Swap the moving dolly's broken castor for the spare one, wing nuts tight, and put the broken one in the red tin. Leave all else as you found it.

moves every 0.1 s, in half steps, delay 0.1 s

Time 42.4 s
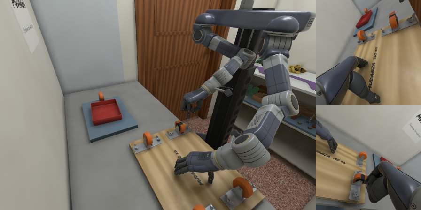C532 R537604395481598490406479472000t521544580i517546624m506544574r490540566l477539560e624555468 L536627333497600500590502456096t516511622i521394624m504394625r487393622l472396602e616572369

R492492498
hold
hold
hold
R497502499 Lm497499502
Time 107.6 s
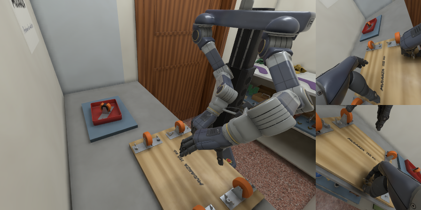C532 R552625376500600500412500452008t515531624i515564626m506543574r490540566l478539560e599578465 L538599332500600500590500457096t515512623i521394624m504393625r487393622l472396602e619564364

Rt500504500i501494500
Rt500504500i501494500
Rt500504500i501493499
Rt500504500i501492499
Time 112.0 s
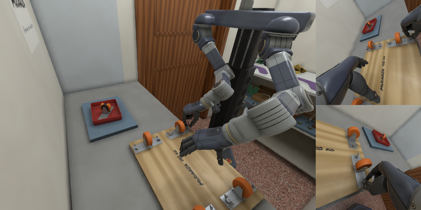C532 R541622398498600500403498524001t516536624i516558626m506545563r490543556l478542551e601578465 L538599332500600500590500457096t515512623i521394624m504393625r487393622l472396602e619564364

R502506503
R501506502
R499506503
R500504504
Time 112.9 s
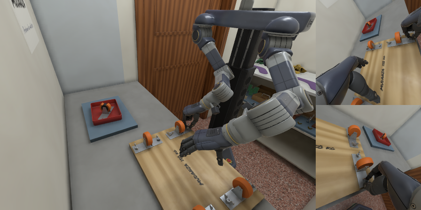C532 R542624398498600500403498524001t516536624i516559626m506545563r490543556l478542551e601579465 L538603332500600500590500457096t515512623i521394624m504393625r487393622l472396602e619566365

R500492504t500498500i500502500 L497584504
R500474504t500497500i500503500 L498580505500502500500
R500456504498496505500t500496500i500504500 L498564505
R499462507497488515500t499494500i499506500m500499505r500500503l501498502 L500544504
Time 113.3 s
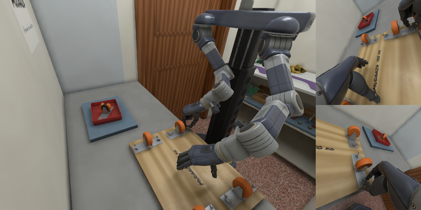C532 R541621399498600500403498524004t516534624i516561626m506545563r490543556l478542551e601578465 L537619333500600500590500457096t515512623i521394624m504393625r487393622l472396602e617570368

R500476512495482524500i499504499m500499504r500499504l500499503 L500526504
R498484513493480529500m500499508r500498507l501498506e511536549 L500518504
R498486513493480529500r500499504 L501518502
R498490513493480529500m500501504r500500504l500499502 L502524503
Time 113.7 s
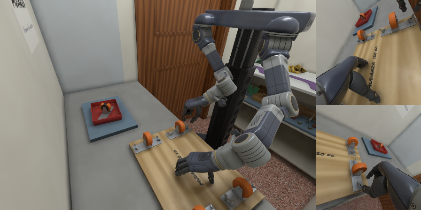C532 R541615400480598495403480511011t515528624i515566625m507543569r490541561l478540555e604586475 L537626333499600500590501456096t515512623i521394624m504394625r487393622l472396602e616572370

R495492512492480527500i500499500m500500502r500500502l500500502 L502530503
R496492509493482524500m500500502r500500502 L502530503
R497494506495486519500r500500502
R497498502497492511500m500500502l501500502 Lm499499502
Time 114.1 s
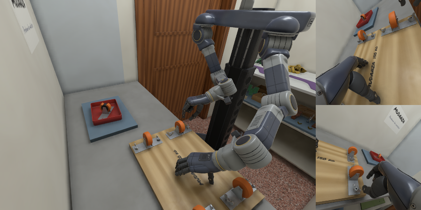C532 R540612402462591485408462498011t515528624i515566625m507543572r490541564l478539558e601594486 L537627333497600500590503456096t515514623i521394624m505394624r487393622l472396602e615572370

Rr500499501 Lm498499502
Rr500499501 Lt500498501
Lm498498502
Lt500497501
Lm497498502
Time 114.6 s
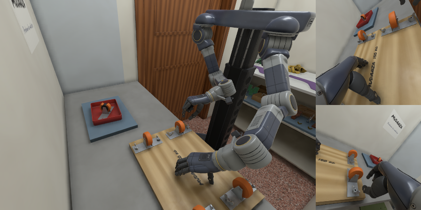C532 R539612403460590484409459497011t515528624i515565625m507543574r490540566l479539560e600594487 L537627333496600500590503456096t515513623i521394624m505394625r487393622l472396602e615572370

Lm497498502
R495502498 Lt499497501
hold
R496502497 Lt499497501m497497502
hold
Lt499497501
Rt503502500i500503501m500500501
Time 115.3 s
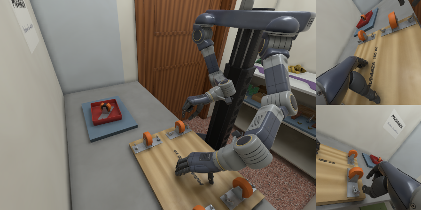C532 R539612402460590484409459497011t515528624i515565625m507543574r490540566l479539560e600594487 L537626333496600500590504456096t515513623i521394624m505394626r487393622l472396602e615572370

Rt524511498i499519501m499499511r500500502
Rt545531487i502546494m497525544r499507531l500500513 Lm496497501
Rt548548471i505563480m495576547r495546554l493517538
Rt526558458i508553477m496607515r493591538l482557540 Lm496497500
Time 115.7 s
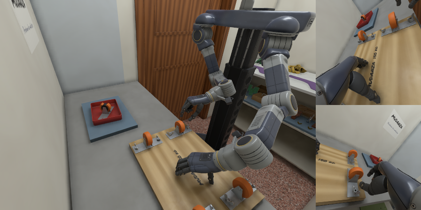C532 R539612402460590484409459497011t538538623i515585626m506543590r490539573l479539562e600594487 L537626333496600500590504456096t515512623i521394624m505394626r487393622l472396602e615572370

Rt498550461i509532479m501587486r494595505l480581513
Rt488530476i507515487r496560482l486567489 Lt500497501
Rt493509493i503501499m502506495l496528487
Rt499494505i496483514m500481513r500501498l500504497
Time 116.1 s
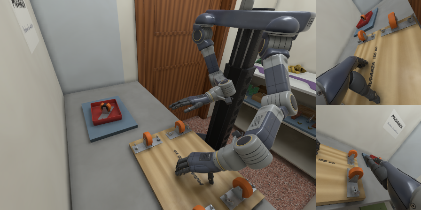C532 R539612402460590483409459497030t562599577i525639601m504650606r483637607l459613594e600594487 L537627333496600500590503456096t515513623i521394624m504394625r487393622l472396602e615572370

Rt495480512i491450528m499434519r502460517l502483510 Lm497496501
Rt483467512i492422522m501403488r505415502l510442510
Rt470458503i497426509m502417461r507409467l517424482
Rt470463494i500454498m503457454r506442449l515441461
